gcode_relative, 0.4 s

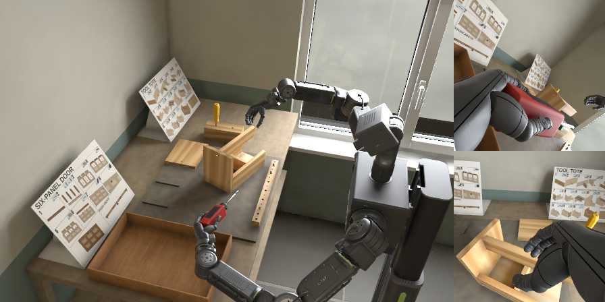R 550 -361 1104, 11 56 -82, 94 -32 -9, 36, tips 13 15 105, 18 63 105, 3 64 105, -11 64 102, -23 66 92. L 570 136 1014, -30 -95 1, -95 30 -1, 34, tips 23 -16 104, 16 -64 105, 3 -60 105, -10 -56 102, -23 -59 92. Base. Camera 213 1236 2134, 22 -78 -58, -96 -28 2

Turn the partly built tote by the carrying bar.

T1 G91 G1 X3.3 Y-0.3 Z-1.9
T2 G91 G1 X3.0 Y-0.4 Z-1.7 A0.0 B0.0 C0.0 S19.0
M100 (base) -23.0 4.6 0.1
